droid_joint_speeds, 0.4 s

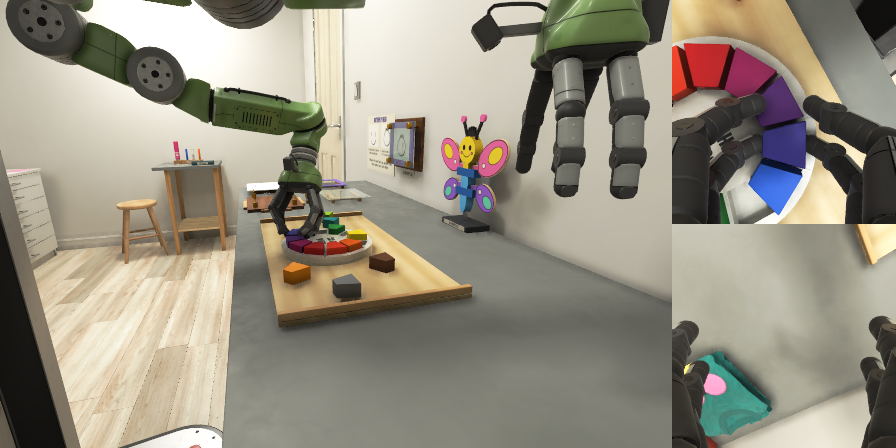R joints 25 7 62 41 55 -142 -19, 524 -408 218, 0 0 -100, 66 75 0, 126, tips 18 -74 147, 18 74 147, -18 74 147, -18 -74 147. L joints -6 -18 71 28 61 -117 5, 407 68 50, -28 -34 -90, -76 65 0, 28, tips 18 22 146, 18 -22 147, -18 -23 147, -18 24 147. Torso joints 750. Base. Camera 195 -614 258, 40 88 -27, 91 -42 -2

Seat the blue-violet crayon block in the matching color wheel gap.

[0.00, 0.00, 0.00, 0.00, 0.00, 0.00, 0.00, 0.00, 0.000, 0.000, 0.000, 0.000, 0.000, 0.000, 0.000, 0.000, 0.000, 0.000, 0.000, 0.000, 0.01, -0.01, 0.01, 0.00, 0.00, 0.00, 0.00, 0.51, 0.000, 0.043, -0.001, 0.000, -0.043, 0.000, 0.000, -0.059, 0.009, 0.000, 0.058, 0.010, 0.000, 0.000, 0.000, 0.000]
